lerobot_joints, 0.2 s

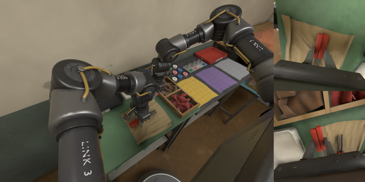R joints 105 29 -123 106 -56 8 79, 511 -203 63, 0 11 -99, -100 7 1, 31. L joints 96 -11 -115 91 -63 6 98, 440 -55 19, 0 -1 -100, 100 -7 0, 30. Torso joints 753. Base. Camera 198 175 615, 52 -43 -74, -60 -80 5
{"right_j1.pos": 105.0, "right_j2.pos": 28.8, "right_j3.pos": -122.8, "right_j4.pos": 106.0, "right_j5.pos": -55.8, "right_j6.pos": 7.6, "right_j7.pos": 79.3, "right_grip.pos": 28, "left_j1.pos": 96.0, "left_j2.pos": -11.0, "left_j3.pos": -115.1, "left_j4.pos": 90.8, "left_j5.pos": -63.3, "left_j6.pos": 5.6, "left_j7.pos": 97.8, "left_grip.pos": 27, "t1.pos": 753.3, "forward.pos": 0.0, "left.pos": 0.0, "turn_left.pos": 0.0}

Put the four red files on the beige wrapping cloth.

{"right_j1.pos": 105.0, "right_j2.pos": 28.9, "right_j3.pos": -122.8, "right_j4.pos": 106.1, "right_j5.pos": -55.8, "right_j6.pos": 7.6, "right_j7.pos": 79.4, "right_grip.pos": 14, "left_j1.pos": 95.8, "left_j2.pos": -11.0, "left_j3.pos": -115.2, "left_j4.pos": 90.7, "left_j5.pos": -63.3, "left_j6.pos": 5.4, "left_j7.pos": 97.7, "left_grip.pos": 14, "t1.pos": 753.4, "forward.pos": 0.1, "left.pos": 0.0, "turn_left.pos": 0.0}
